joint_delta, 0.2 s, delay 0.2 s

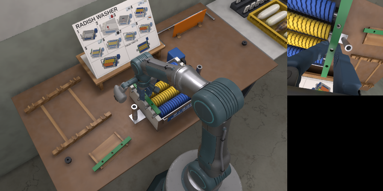R joints -11 8 115 0 56 2, 458 80 172, 0 0 -100, -16 99 0, 18. Torso joints 72. Base. Camera -78 342 1172, 46 -23 -86, -44 -90 0

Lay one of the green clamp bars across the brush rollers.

R501509504504492497482 B500500500
